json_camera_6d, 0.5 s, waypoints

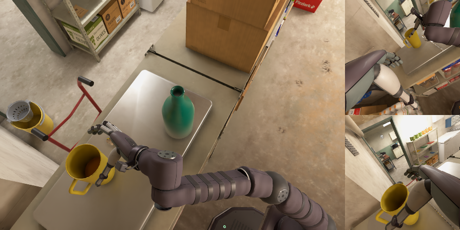R -231 123 652, -81 42 40, -25 -88 41, 114, tips 15 -37 130, 21 122 133, 4 122 133, -13 123 129, -29 120 112. L 1 374 418, 4 42 91, 86 44 -24, 114, tips 15 24 137, 21 -109 141, 4 -109 140, -13 -110 136, -28 -111 118. Camera 2123, -4 -42 -91
{"right": {"position": [-0.231, 0.123, 0.652], "rotation": [-0.523, -0.236, -0.819, -0.251, -0.875, 0.413], "gripper": 0.114, "thumb": [0.015, -0.037, 0.130], "index": [0.021, 0.122, 0.133], "middle": [0.004, 0.122, 0.133], "ring": [-0.013, 0.123, 0.129], "little": [-0.029, 0.120, 0.112]}, "left": {"position": [0.001, 0.374, 0.418], "rotation": [0.506, -0.792, 0.342, 0.862, 0.444, -0.245], "gripper": 0.114, "thumb": [0.015, 0.024, 0.137], "index": [0.021, -0.109, 0.141], "middle": [0.004, -0.109, 0.140], "ring": [-0.013, -0.110, 0.136], "little": [-0.028, -0.111, 0.118]}}

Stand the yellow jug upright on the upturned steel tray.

{"right": {"position": [-0.251, 0.146, 0.692], "rotation": [-0.484, -0.223, -0.846, -0.316, -0.857, 0.407], "gripper": 0.114, "thumb": [0.015, -0.025, 0.137], "index": [0.021, 0.112, 0.138], "middle": [0.004, 0.115, 0.136], "ring": [-0.013, 0.117, 0.132], "little": [-0.029, 0.117, 0.114]}, "left": {"position": [0.001, 0.375, 0.418], "rotation": [0.506, -0.792, 0.343, 0.862, 0.445, -0.244], "gripper": 0.114, "thumb": [0.015, 0.024, 0.137], "index": [0.021, -0.109, 0.141], "middle": [0.004, -0.109, 0.140], "ring": [-0.013, -0.110, 0.136], "little": [-0.028, -0.111, 0.118]}}
